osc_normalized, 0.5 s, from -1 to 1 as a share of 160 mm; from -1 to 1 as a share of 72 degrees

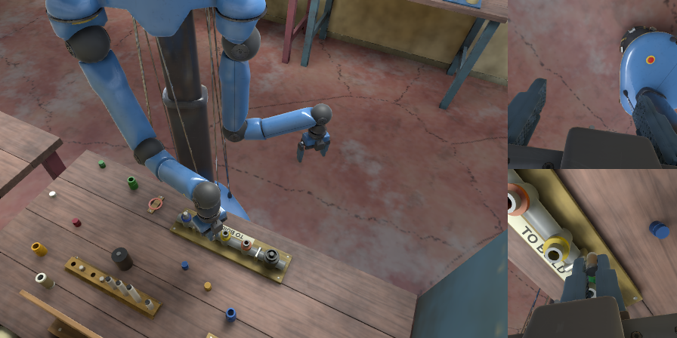R 465 107 128, 1 0 -100, 60 -80 0, 12. L 105 500 80, 0 0 -100, 26 -97 0, 94. Base. Camera 986 176 1135, -61 7 -79, 7 100 3

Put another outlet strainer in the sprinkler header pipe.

[-0.148, 0.234, -0.013, -0.006, 0.005, 0.010, 0.82, 0.000, 0.000, 0.000, 0.000, 0.000, 0.000, -1.00, 0.000, 0.000, 0.000]
